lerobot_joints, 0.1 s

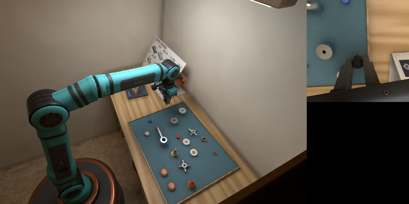R joints 9 9 90 -1 82 -2, 731 -115 121, -1 -1 -100, 13 99 -1, 20. Camera 214 -563 825, 46 51 -73, 74 -67 0
{"j1.pos": 9.5, "j2.pos": 8.5, "j3.pos": 90.0, "j4.pos": -0.5, "j5.pos": 81.8, "j6.pos": -2.0, "grip.pos": 19}

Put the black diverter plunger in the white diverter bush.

{"j1.pos": 3.8, "j2.pos": 8.2, "j3.pos": 90.4, "j4.pos": 0.1, "j5.pos": 81.8, "j6.pos": 12.6, "grip.pos": 9}
